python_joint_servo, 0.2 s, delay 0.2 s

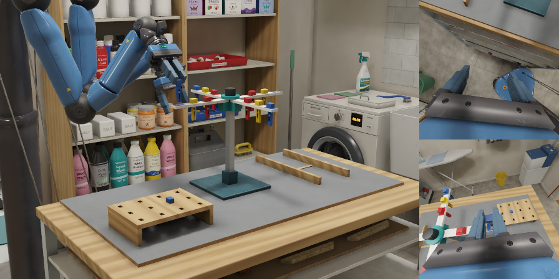R joints -16 14 132 -49 -105 -149, 523 -255 378, 56 -59 -58, -72 -69 0, 19. L joints 4 -8 135 11 -105 143, 422 196 197, 36 -16 -92, -60 -80 -9, 84. Torso joints 825. Base. Camera 843 -1802 612, -14 96 -26, 99 15 0
right.servo_j([-0.285, 0.237, 2.308, -0.852, -1.840, -2.595])
right.gripper.move(0.019)
left.servo_j([0.064, -0.144, 2.348, 0.192, -1.839, 2.502])
left.gripper.move(0.084)
torso.move(0.825)
base.move(0.000, 0.000, 0.000)

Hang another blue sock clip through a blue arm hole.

right.servo_j([-0.285, 0.207, 2.290, -0.843, -1.808, -2.557])
right.gripper.move(0.009)
